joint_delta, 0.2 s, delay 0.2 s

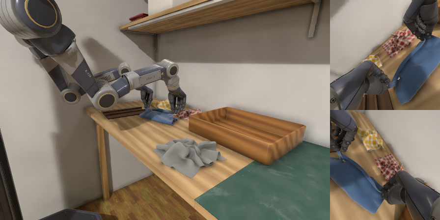R joints -25 45 30 64 -6 -76 -28, 623 -80 824, -9 -4 -100, 89 44 -10, 0, tips 14 42 124, 19 53 126, 2 47 125, -12 47 122, -28 49 109. L joints 16 30 -39 86 5 -74 23, 576 111 821, 3 0 -100, -100 5 -3, 0, tips 14 -39 125, 21 -52 126, 4 -50 125, -13 -47 122, -28 -49 109. Torso joints 554. Base. Camera 74 -766 1070, 56 78 -27, 81 -58 1

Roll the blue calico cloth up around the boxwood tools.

R498495502512505499498500t505528486i501482492m502492496l500500500 L499503501503501494500500t504468485i498520491m501508496r500500500l500500500 B500500500
